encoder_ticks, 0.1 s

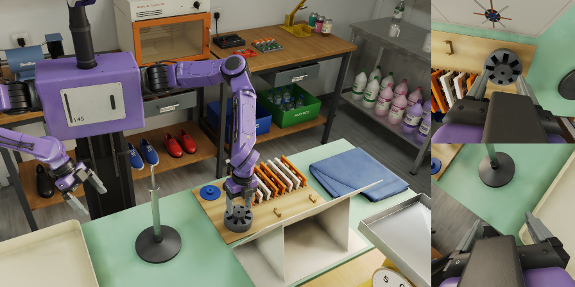R joints 125 46 45 140 50 41 -136, 391 -61 130, 35 44 -83, 78 -62 -1, 94. L joints 123 57 34 92 -50 -75 47, 520 396 85, 0 0 -100, 8 -100 0, 62. Torso joints 824. Base. Camera 1311 -13 1006, -74 29 -60, 34 94 3
3467,2573,2561,3643,2620,2512,502,94,3451,2698,2435,3090,1478,1193,2583,62,824,0,0,2048

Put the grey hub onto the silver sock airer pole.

3467,2572,2561,3642,2620,2512,502,94,3414,2685,2434,3074,1464,1234,2567,62,824,0,0,2048
